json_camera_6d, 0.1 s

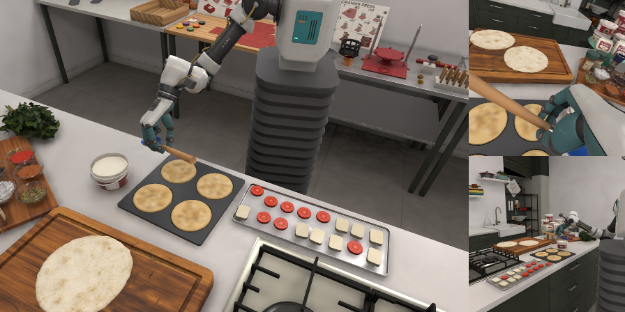R -205 -26 940, 17 90 39, -78 37 -51, 11, tips 15 32 124, 24 58 125, 6 59 125, -10 43 56, -22 42 51. Base. Camera 758, 6 -76 -64
{"arm": {"position": [-0.205, -0.026, 0.940], "rotation": [0.606, 0.216, -0.766, -0.776, 0.371, -0.510], "gripper": 0.011, "thumb": [0.015, 0.032, 0.124], "index": [0.024, 0.058, 0.125], "middle": [0.006, 0.059, 0.125], "ring": [-0.010, 0.043, 0.056], "little": [-0.022, 0.042, 0.051]}, "base": [0.000, 0.000, 0.000]}

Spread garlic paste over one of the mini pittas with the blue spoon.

{"arm": {"position": [-0.209, -0.026, 0.940], "rotation": [0.618, 0.209, -0.758, -0.765, 0.382, -0.519], "gripper": 0.000, "thumb": [0.019, 0.057, 0.115], "index": [0.021, 0.046, 0.120], "middle": [0.006, 0.048, 0.120], "ring": [-0.010, 0.043, 0.056], "little": [-0.021, 0.041, 0.051]}, "base": [0.000, 0.000, 0.000]}
